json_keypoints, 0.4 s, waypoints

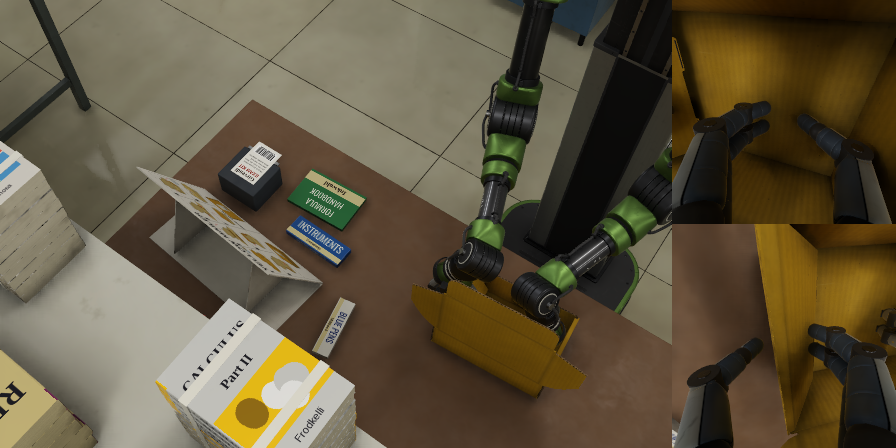R 544 -70 47, -2 17 -98, -10 98 17, 49, tips 0 -32 146, 12 34 147, -12 35 147. L 529 103 25, 3 -24 -97, -11 96 -24, 29, tips 0 23 145, 12 -22 146, -12 -23 146. Base. Camera 1323 248 1730, -40 -34 -85, -61 79 -3
{"right": {"points": [545.5, -91.2, 164.7, 547.1, -104.1, 40.5, 540.1, -36.7, 52.5], "thumb": [0.0, -31.7, 145.9], "index": [11.5, 34.0, 146.8], "middle": [-11.5, 34.5, 147.1]}, "left": {"points": [525.0, 131.6, 141.2, 526.4, 126.1, 18.8, 531.7, 79.0, 30.8], "thumb": [0.0, 23.2, 145.1], "index": [11.5, -22.5, 146.2], "middle": [-11.5, -23.1, 146.3]}, "base": [0.0, 0.0, 0.000]}

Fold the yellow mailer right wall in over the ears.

{"right": {"points": [546.5, -84.9, 146.0, 547.9, -99.8, 23.7, 542.2, -44.4, 29.7], "thumb": [0.0, -23.7, 143.8], "index": [11.5, 28.6, 145.7], "middle": [-11.5, 28.1, 146.1]}, "left": {"points": [522.7, 135.1, 125.4, 522.0, 139.5, -0.1, 530.0, 68.7, 19.1], "thumb": [0.0, 48.1, 149.1], "index": [11.5, -23.1, 146.1], "middle": [-11.5, -23.2, 146.2]}, "base": [0.0, -0.1, 0.000]}
